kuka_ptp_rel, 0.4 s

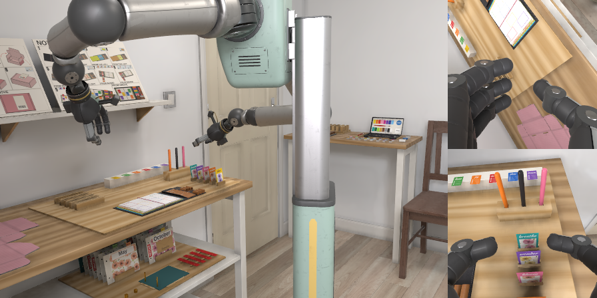R joints -37 0 35 122 -17 -28 113, 378 -499 979, 78 -35 -53, -41 -91 0, 48, tips 0 -34 129, 23 103 129, 0 32 131, -23 100 131. L joints 78 63 -86 114 -55 13 67, 490 153 1121, 7 -61 -79, -23 76 -60, 22, tips 0 21 145, 23 -19 146, 0 -19 146, -23 -19 147. Torso joints 915. Base. Camera -152 1266 1300, 23 -95 -19, -97 -23 -3

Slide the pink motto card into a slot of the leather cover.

R: PTP_REL {A1 -0.28, A2 -2.43, A3 -1.15, A4 -7.26, A5 2.46, A6 7.80, A7 -4.74}
R: GRIP(48.1)
L: GRIP(22.5)
